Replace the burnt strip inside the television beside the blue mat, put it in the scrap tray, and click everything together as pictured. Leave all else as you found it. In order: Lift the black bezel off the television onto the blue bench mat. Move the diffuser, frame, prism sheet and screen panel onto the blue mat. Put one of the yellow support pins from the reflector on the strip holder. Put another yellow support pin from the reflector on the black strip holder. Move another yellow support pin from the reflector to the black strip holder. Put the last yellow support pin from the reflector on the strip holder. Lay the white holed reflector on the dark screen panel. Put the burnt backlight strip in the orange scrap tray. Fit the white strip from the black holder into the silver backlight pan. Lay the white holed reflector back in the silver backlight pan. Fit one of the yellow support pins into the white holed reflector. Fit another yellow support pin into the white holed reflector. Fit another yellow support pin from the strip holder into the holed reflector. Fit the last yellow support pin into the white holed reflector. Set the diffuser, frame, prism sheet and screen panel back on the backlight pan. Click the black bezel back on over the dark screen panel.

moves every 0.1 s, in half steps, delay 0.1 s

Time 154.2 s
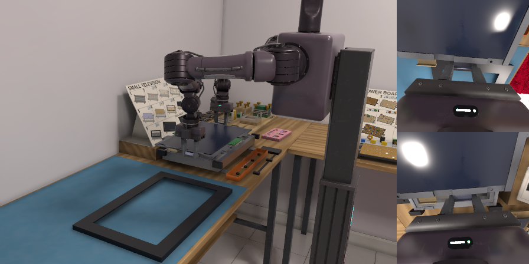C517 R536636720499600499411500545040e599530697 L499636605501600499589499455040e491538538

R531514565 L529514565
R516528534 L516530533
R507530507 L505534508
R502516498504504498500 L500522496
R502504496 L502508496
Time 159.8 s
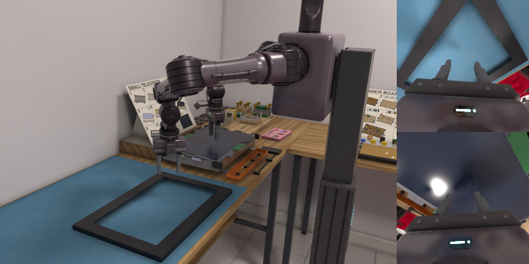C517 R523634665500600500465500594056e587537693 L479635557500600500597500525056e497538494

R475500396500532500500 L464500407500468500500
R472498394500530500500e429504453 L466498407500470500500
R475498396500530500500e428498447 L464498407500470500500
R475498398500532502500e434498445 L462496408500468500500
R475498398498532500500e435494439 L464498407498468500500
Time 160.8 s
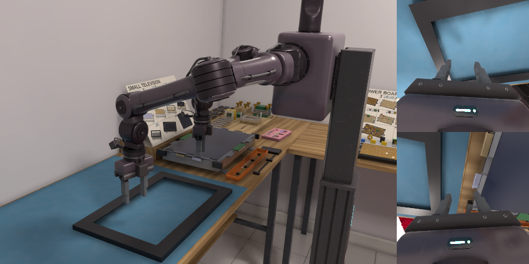C517 R508635607501600500525500597056e554541663 L458635506500600500565500576056e514535469

R475502402500530502500 L466502413500470500500
R481524422498524500500 L472522431500476500500
R488544445498516500500 L481542452500484500500
R495554474500508500500 L491552477498492502500
R501552494 L500550496498496502500
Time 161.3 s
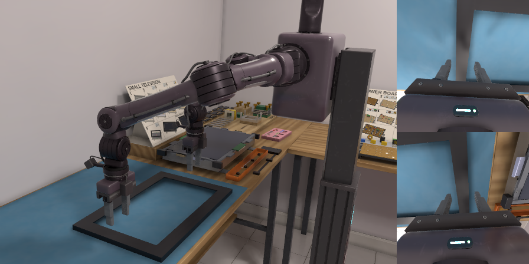C517 R502641585501600500546500589056e546548641 L450642487501600500547499588056e514537470

R504536502 L504534502
R504516502498500502500 L504516502
R504504500
hold
L504498500
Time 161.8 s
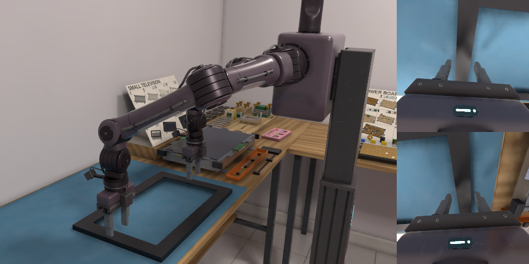C517 R502648585500600500546500589056e546552639 L450649487500600500546500589056e512540472

hold
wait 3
R502498504
hold
hold
R504502500 L504500502
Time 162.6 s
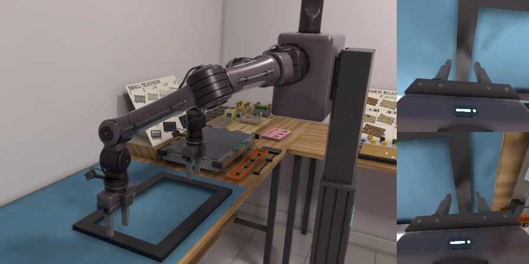C517 R502648586500600500546500589056e547552639 L450649487500600500547500589056e512540472

R504518502 L506516501
R504536504 L506532503
R502532504 L504530504e482506520
R502518502e505520487 L504516502e487504513
R504506500 L502502502
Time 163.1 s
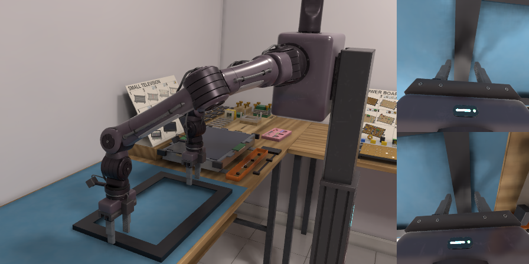C517 R502654586500600500546500589056e547555637 L450655487500600500547500588056e510541474

hold
hold
R502498502 L502498500
hold
R502498502500500500460 L502498500500500500460
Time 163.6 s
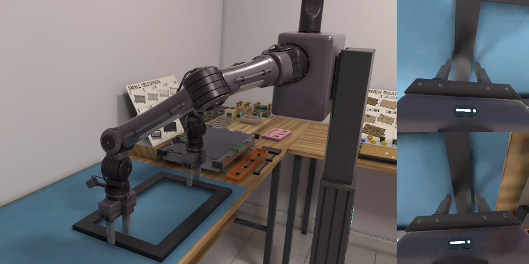C517 R502655586500600500546500589056e548557637 L450655487500600500547500589056e510541474

R502498502500500500460 L504498500500500500460
R502498500500500500460 L504498502500500500460
R504498500
R504498502500500502460 L502496502500500500460
L502496502500500500490
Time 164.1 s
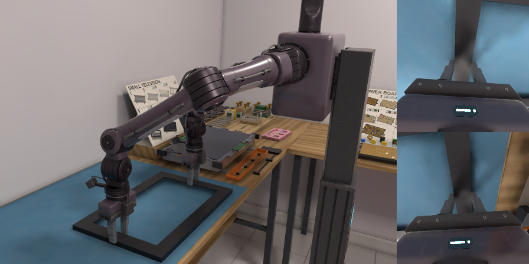C517 R502655586500600500546500589040e548557637 L450655487500600500547500589041e510541474

R502494502 L504494502500500500490
R502478500500500500500 L504476502500500500490
R502456500 L504454500
R504430502 L504430504
R507414507 L507414509
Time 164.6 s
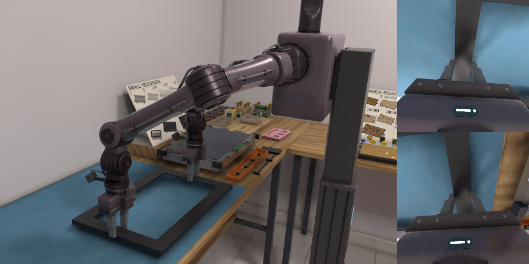C517 R502649586500600500546500589040e547555639 L450649487500600500546500589040e512540472

R513426529 L513426529
R520450554e508462555 L520450554
R527474578e516460569 L527474580
R534490593e529478577 L532490593
R537498599e539490580 L537498599
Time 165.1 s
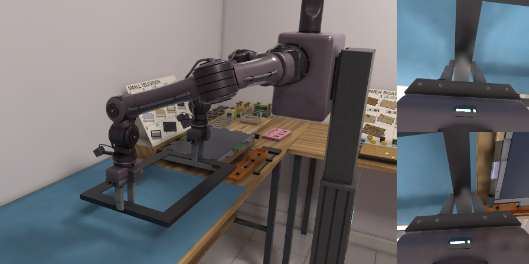C517 R507635599500600500546500589040e549545653 L455635500500600499546501589040e515536468

R537498599e544492576 L537498599
R537498597e548494569 L537498597
R537498597e551492565 L537498597
R537500597e553488559 L537498599
R537500599 L537496599
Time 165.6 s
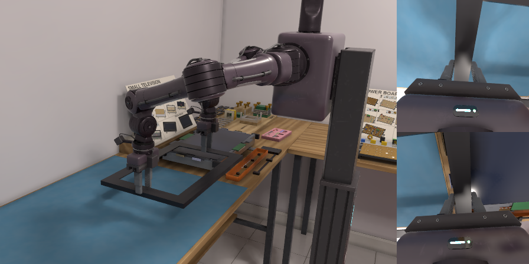C517 R516635626499600499546501589040e563543675 L464635527500600499546501589040e509537475

R537500599 L537496599
R537500599 L537498599504504500500e460504561
R535498599 L535498599
R535498599 L535496599
R537500599e555484528 L537496599
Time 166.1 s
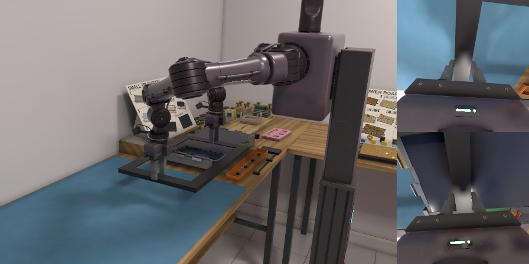C517 R525635653500600499546501589040e582540690 L473635554500600499546501589040e499538489

R537500599 L537498597
R535498599 L537496597
R537498597 L537496597
R537500597 L537498597e484508592
R535500597 L535498597e490508594
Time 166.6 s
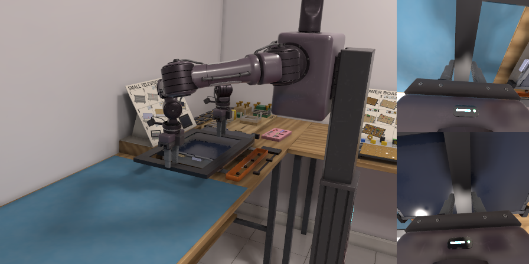C517 R534635680500600499546501589040e599537697 L482635581500600499546501589040e492542510

R533498597 L535498597e496508595
R535498597 L534498595e502508596
R536498595 L534496595
R534498591e512496503 L534496593
R522498556e502492500 L522496558
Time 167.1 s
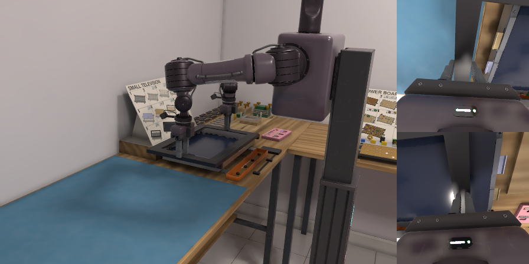C517 R543635707500600499546501589001e610536699 L491635608500600499547501588040e492544536

Re496498498 L508498517
hold
hold
hold
L502496500504498498500
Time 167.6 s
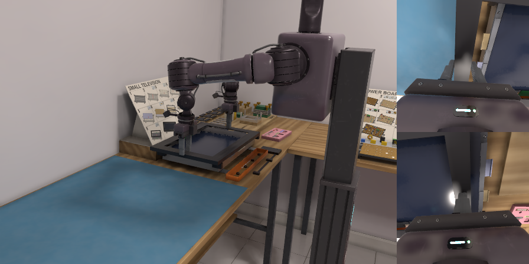C517 R545635712500600500546500589000e612535699 L493635613500600499547501588040e493544543

hold
hold
L502498498
R502496496500500500540 L502498496
R502498498500500500540
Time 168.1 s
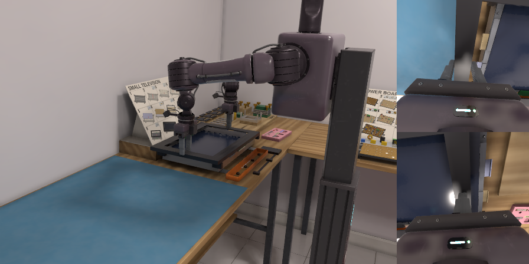C517 R545635712500600500546500589000e612535699 L493635613500600500547500588040e493544543

R502498498500500500540
R502498498500500500540
R500498498500500500540
R500498496500500500540
R502498496502500500530
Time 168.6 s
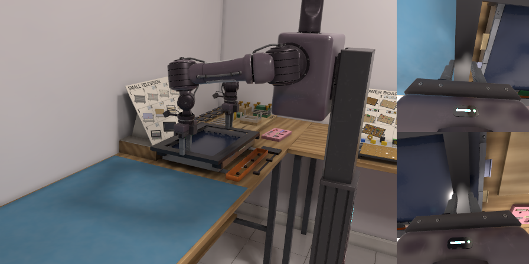C517 R545635712500600499546501589033e611535699 L493635613500600500547500589040e493544543

hold
R502496498
R502498498
R502502498
hold
R500500496
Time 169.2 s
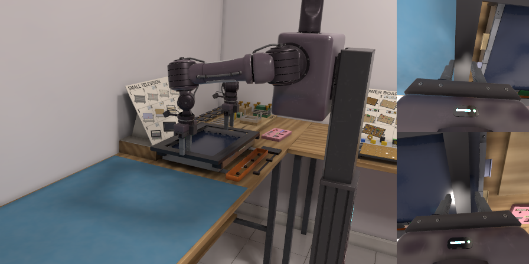C517 R545636712500600500546500589056e611535699 L493635613500600500547500589040e493544542

hold
hold
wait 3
R501498494
hold
hold
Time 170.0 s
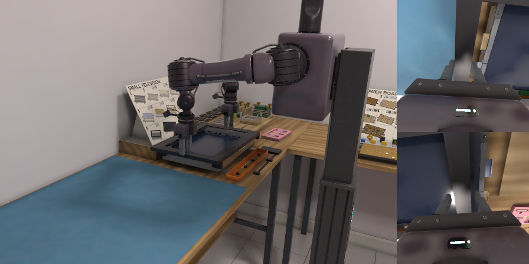C517 R545636712500600500546500589056e611535699 L493635613500600500547500589040e493544542

R502496496500500500460
R502496498500500500460
R500498498500500500460
hold
R502498496500500500460
R502496496500500502490
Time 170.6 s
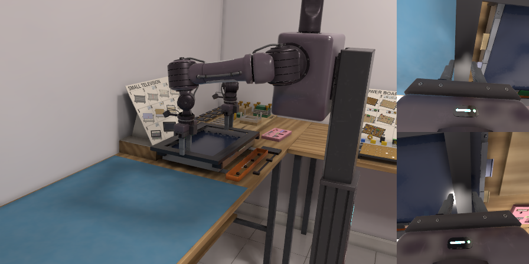C517 R545636712501600500546500589040e611535699 L493635613500600500547500588040e493544542

R502496496500500502490
R505496508500500500490 L505496510
R509496523 L511498525
R515496545 L517498544
R523494560500500502500 L523498560
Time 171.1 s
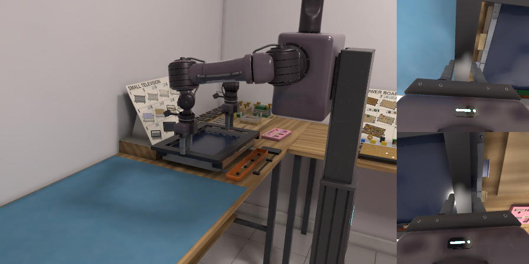C517 R546636714501600500547500588040e612535699 L494635615500600500547500588040e494545545

R522498554 L520502554
R514506535 L514508533
R505508513 L505510511
R502506500 L502508500
L500504496
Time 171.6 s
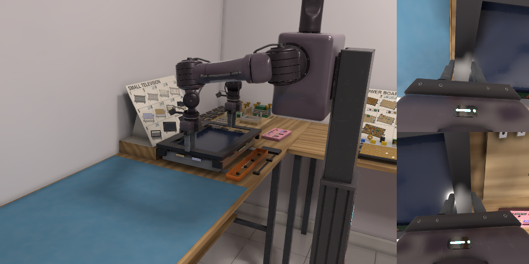C517 R550637726500600500546500589040e612536699 L498637628500600500547500589040e498546556

L502500498502500500500
hold
hold
hold
hold
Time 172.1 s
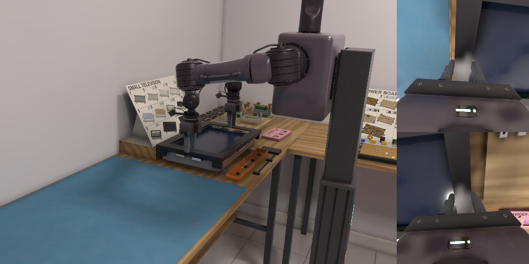C517 R550638726500600500546500589040e612536699 L498637627500600500547499588040e498547556

L501498494
L499500492
hold
R502498498498502500500
hold
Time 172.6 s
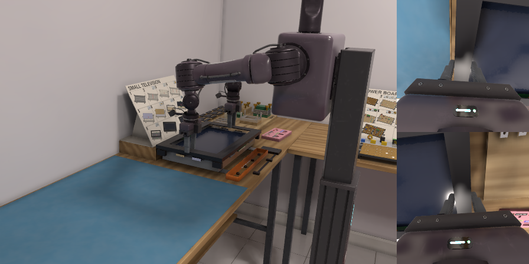C517 R550638726500600501546500589040e612536699 L498638627501600501547499589040e498547556

hold
R502500502 L500500496
R500502504 L500504498
R502506502 L500508498
R502508500 L502508496500500500500
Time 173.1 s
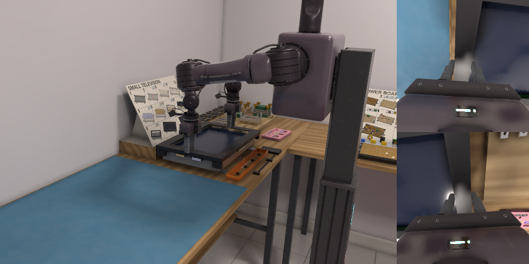C517 R549638727500600500546500589040e611536699 L498638628500600501546499589040e499547557

R504506500 L502508496
R504506500 L502508496
R504508498 L499508494
R502508498 L499510494
R502508500 L500510496
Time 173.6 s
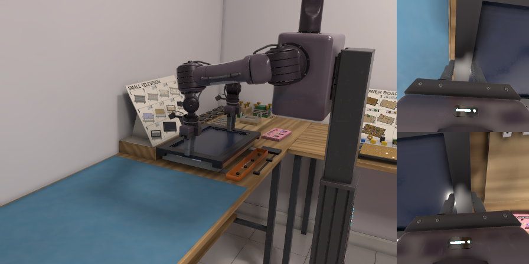C517 R549641727500600500546500589040e610538699 L498641628500600500546499589040e499548557

R502508500 L500510496
R504510498 L501510494500500500500
R504514498 L501512494
R504514500
R504512500500500500500 L500510496
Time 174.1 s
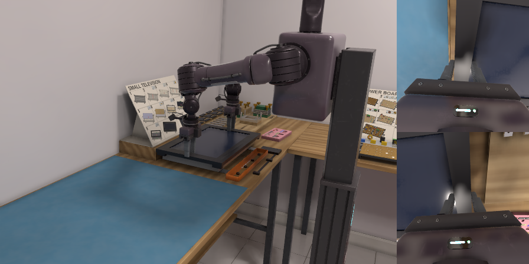C517 R549642727500600500546500589040e609538699 L498642628500600501546499589040e500549557

R504508500 L500506496
R504504500 L500500496
R504500500 L500498496
R504498500 L500494496
hold
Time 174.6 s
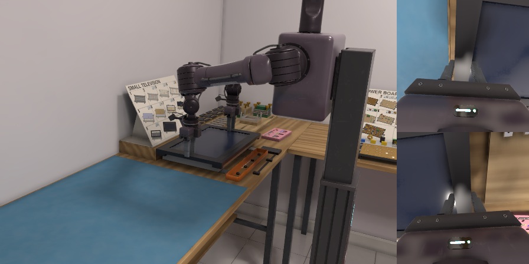C517 R549642727499600500546501589040e610538699 L498642628500600501546499589040e499549557

hold
R502496496 L502496496502500500500
hold
hold
hold
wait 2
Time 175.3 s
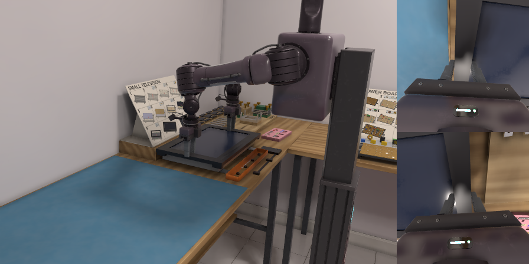C517 R549642727499600500546501589040e610538699 L498642628500600501546499589040e499549556

hold
hold
R502496496500500500516 L502498496500500500516
hold
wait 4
R502494498 L502492498
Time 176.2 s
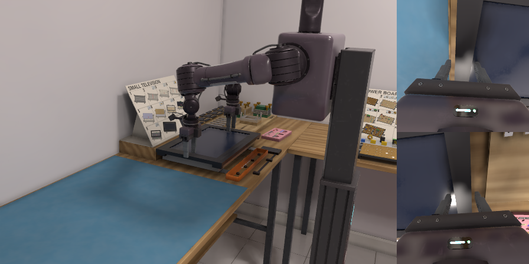C517 R549642726499600500546501589056e610538699 L498642627500600501546499589056e499549556

R502472500 L500470498498500500500
R502446500 L500444498
R504424500 L502424498e492444503
R504416496 L502418496e492420503
R502424496 L499424494
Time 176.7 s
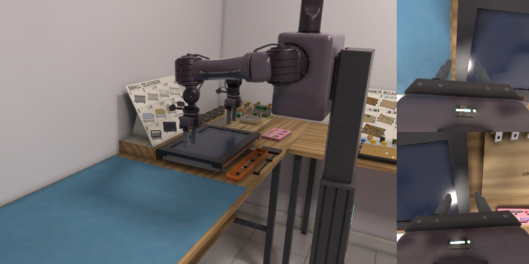C517 R549629727499600500546501589056e613534699 L498629628500600500546500589056e498543556

R502442496 L502442496e501436506
R502468498 L502470498e503454508
L500490498
hold
hold
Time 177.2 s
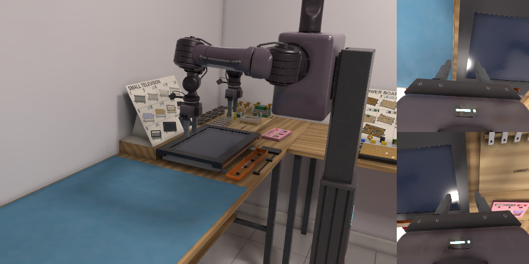C517 R550620727499600500546501589056e616531699 L497620627500600500546500589056e497529556

hold
hold
R502498496
hold
hold
hold
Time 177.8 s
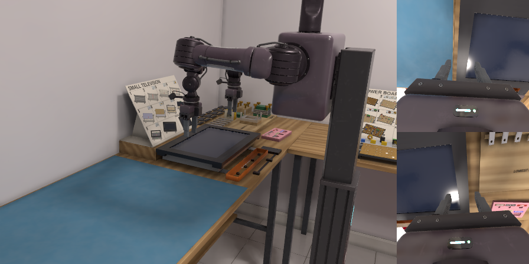C517 R550620727500600500546501589056e616531699 L497620627500600500546500589056e497529556

hold
hold
hold
hold
hold
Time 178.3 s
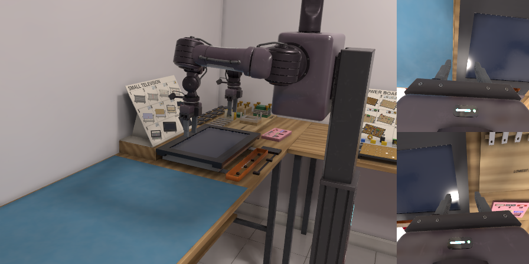C517 R549620727500600500546501589056e616531699 L497620627500600500546500589056e497529556

done
